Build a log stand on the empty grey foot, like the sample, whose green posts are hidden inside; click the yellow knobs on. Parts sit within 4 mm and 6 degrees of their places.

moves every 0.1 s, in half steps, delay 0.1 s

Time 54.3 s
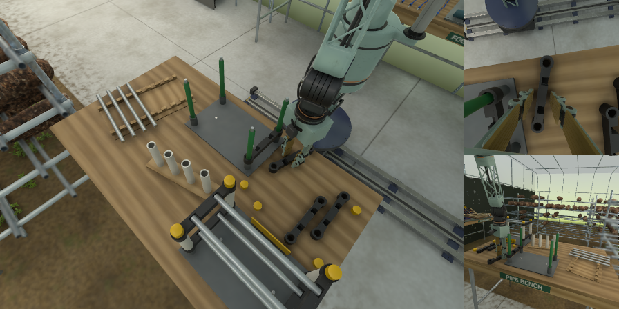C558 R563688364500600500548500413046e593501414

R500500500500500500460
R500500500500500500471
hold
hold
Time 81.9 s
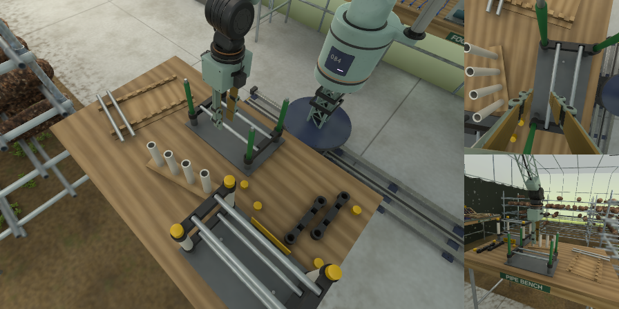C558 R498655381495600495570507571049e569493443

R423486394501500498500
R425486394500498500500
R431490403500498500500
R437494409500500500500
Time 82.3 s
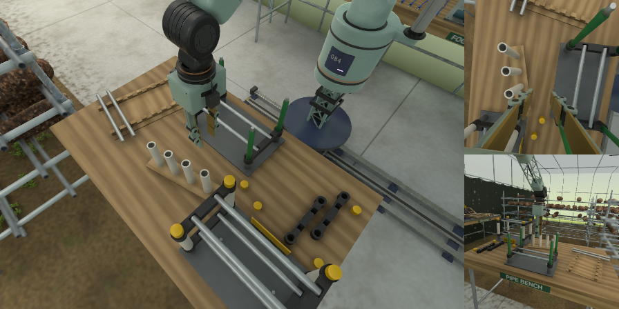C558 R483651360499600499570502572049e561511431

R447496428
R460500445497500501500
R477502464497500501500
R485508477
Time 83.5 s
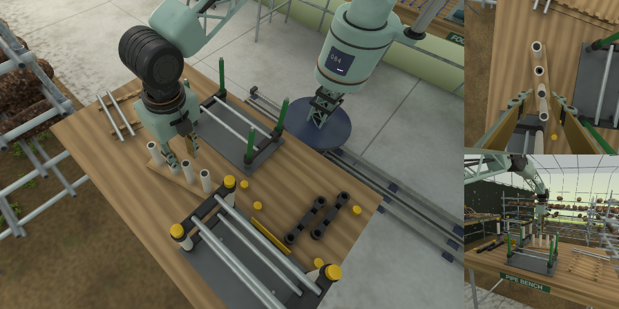C558 R470654342500600500570500572049e552537420

R500544500
R500528500
R500512500
hold
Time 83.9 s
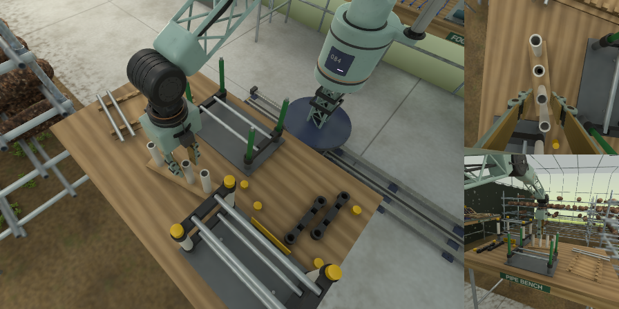C558 R470663342500600500570500572049e551541419

hold
R500498500500500500460
R500500500500500500460
R500500500500500500460
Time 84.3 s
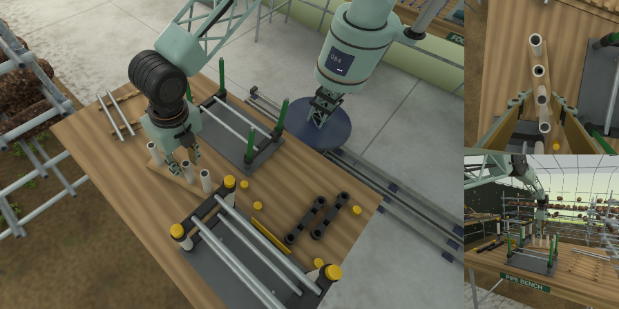C558 R470664342500600500570500572049e551541419

R500500500500500500460
R500500500500500500470
hold
hold
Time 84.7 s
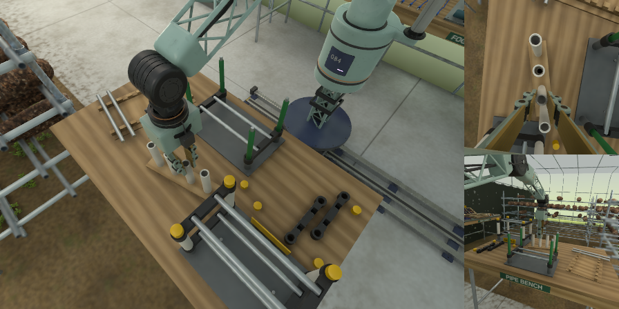C558 R470664342500600500570500572027e551541419

hold
R500480500
R500460500
R500438500
R502428501
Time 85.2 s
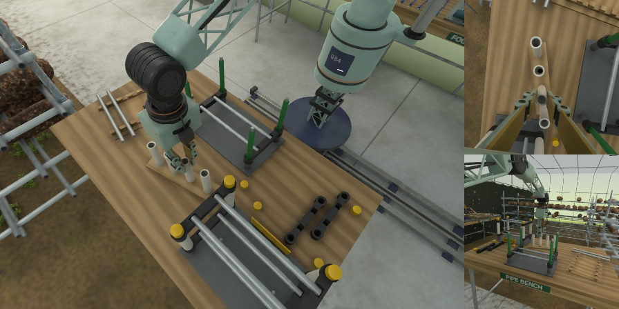C558 R470658342500600500570500572027e551539420

R510408502
R523388506
R544382514
R563382519
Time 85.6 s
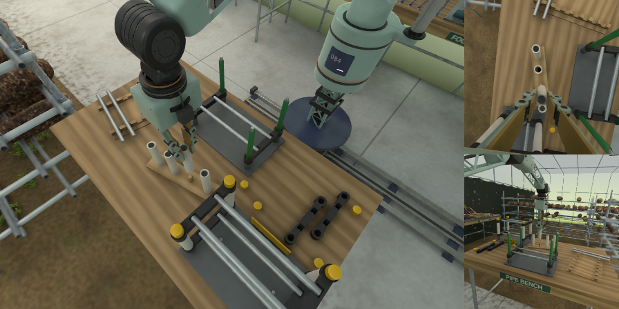C558 R473639343499600499570501572027e555529422

R583392524
R594404528
R605416534
R611422534
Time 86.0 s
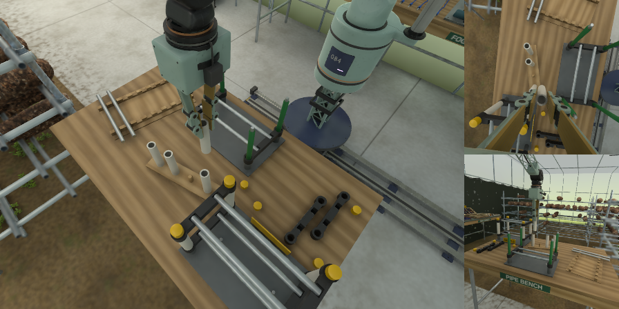C558 R490618347498600498570502572027e569505430

R613432534
R611442534503500497500
R594458528
R571472521
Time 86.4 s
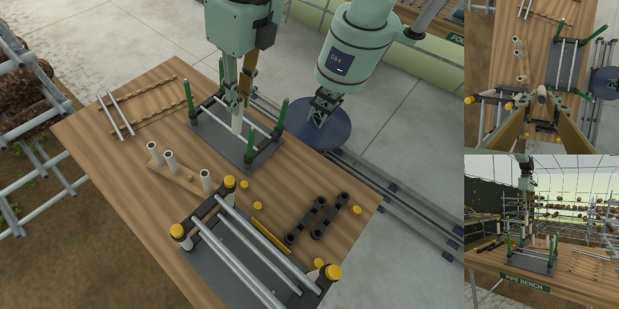C558 R513605354497600498570503572027e586484439

R542490513
R523502506502500494500
R508506503
R502504501
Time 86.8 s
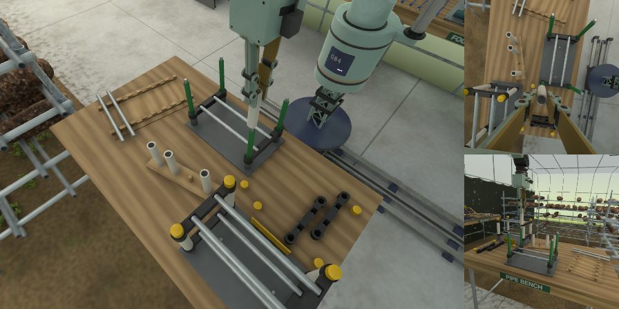C558 R521602357499600499570501572027e593477443

hold
hold
R500514500
R500526500
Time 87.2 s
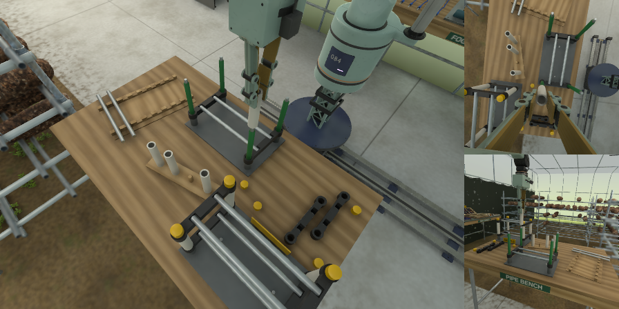C558 R521603357500600499570501572027e593478442

R500538500
R500538500
R500542500
R500546500
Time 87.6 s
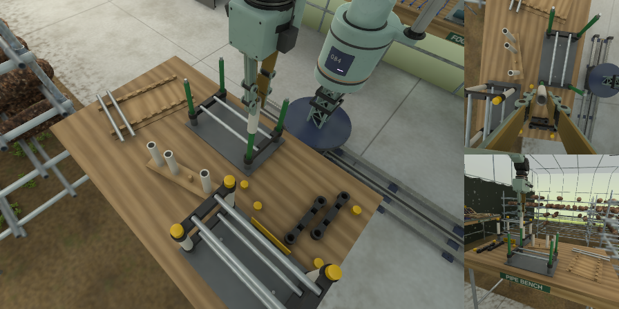C558 R521610357500600499570501572027e591479441

R502562501
R500576500
R500588500
R499588502
